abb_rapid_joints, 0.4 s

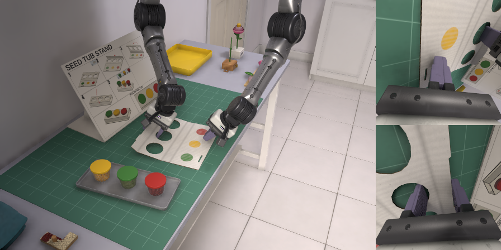R joints 7 5 -36 58 -11 -80 47, 339 -184 29, -7 -43 -90, -15 -89 43, 47. L joints 11 4 -37 49 62 -53 -11, 335 17 25, -11 -63 -77, -13 -76 64, 0. Torso joints 627. Base. Camera 1368 145 784, -81 -16 -57, -20 98 1
T_ROB_R: MoveAbsJ [7.4,4.5,-35.6,58.3,-10.8,-79.8,47.2], vmax, fine, tool0;
T_ROB_R: g_MoveTo 46.6;
T_ROB_L: MoveAbsJ [10.5,4.2,-36.7,48.6,61.7,-52.6,-11.4], vmax, fine, tool0;
T_ROB_L: g_MoveTo 0.0;
Set_torso [626.8];
Set_base [0.0,0.0,0.0];

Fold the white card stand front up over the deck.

T_ROB_R: MoveAbsJ [13.6,-2.2,-39.7,42.6,-20.1,-86.7,54.0], vmax, fine, tool0;
T_ROB_R: g_MoveTo 55.6;
T_ROB_L: MoveAbsJ [10.5,4.1,-36.8,48.7,61.7,-52.6,-11.3], vmax, fine, tool0;
T_ROB_L: g_MoveTo 0.5;
Set_base [-0.3,0.1,0.0];
